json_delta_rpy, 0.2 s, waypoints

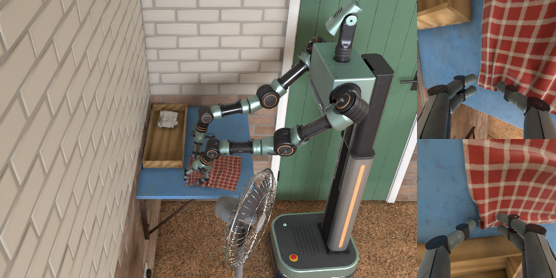R 674 -129 842, 26 10 -96, 2 99 11, 37, tips 0 -28 146, 12 26 147, -12 26 147. L 692 68 846, 41 -11 -90, -91 6 -42, 35, tips 0 26 144, 12 -26 147, -12 -25 146. Base. Camera 715 1591 2322, -5 -78 -63, -100 7 -1

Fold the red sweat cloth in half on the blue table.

{"right": {"position": {"x": 0.0, "y": 0.0, "z": 2.0}, "rotation": {"roll": -0.2, "pitch": 0.8, "yaw": 0.2}, "grip": 0.30, "thumb": {"thumb_x": 0.0, "thumb_y": -0.1, "thumb_z": 0.0}, "index": {"index_x": 0.0, "index_y": 0.5, "index_z": -0.1}, "middle": {"middle_x": 0.0, "middle_y": 0.3, "middle_z": 0.0}}, "left": {"position": {"x": -2.0, "y": 0.1, "z": -4.0}, "rotation": {"roll": 0.0, "pitch": 0.3, "yaw": 0.0}, "grip": 0.36, "thumb": {"thumb_x": 0.0, "thumb_y": 10.3, "thumb_z": 3.0}, "index": {"index_x": 0.0, "index_y": -0.3, "index_z": 0.1}, "middle": {"middle_x": 0.0, "middle_y": -0.2, "middle_z": -0.1}}, "base": {"forward": -0.6, "left": -0.4, "turn_left": 0.0}}
